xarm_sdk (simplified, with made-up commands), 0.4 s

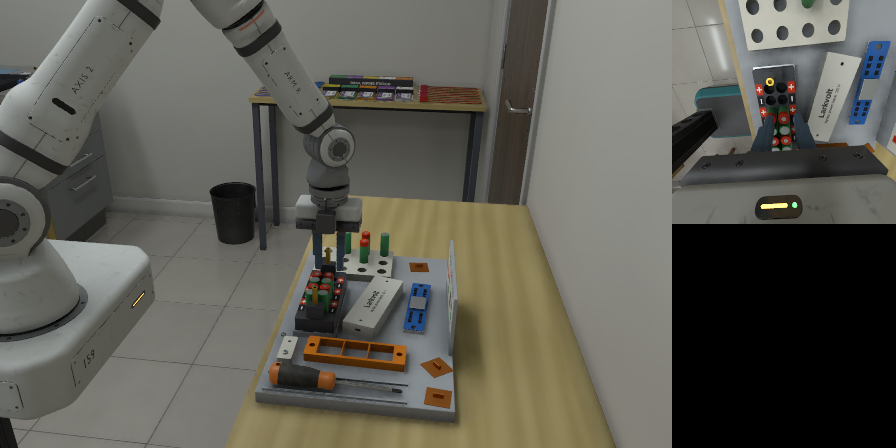R 461 280 917, 0 0 -100, 100 0 0, 28. Base. Camera 613 -664 1440, -13 90 -42, 99 15 0
arm.set_servo_cartesian([460.5, 279.6, 916.9, 180.0, 0.2, 90.2])
arm.set_gripper_position(214)
base.move(0.0, 0.0, 0.0)

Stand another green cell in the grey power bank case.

arm.set_servo_cartesian([463.2, 354.9, 933.7, 179.9, 0.2, 90.1])
